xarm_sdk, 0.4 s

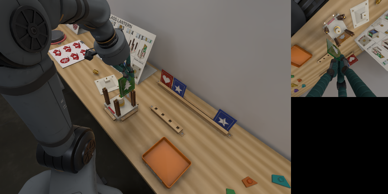R 543 32 1053, 31 -18 -93, 50 86 0, 7. Base. Camera 81 -139 1490, 64 14 -76, 24 -97 2
arm.set_servo_cartesian([543.4, 32.5, 1052.6, 180.0, 21.0, 149.9])
arm.set_gripper_position(47)
base.move(0.0, 0.0, 0.0)

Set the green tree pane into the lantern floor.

arm.set_servo_cartesian([539.7, 51.4, 1046.6, 180.0, 21.0, 145.1])
arm.set_gripper_position(2)
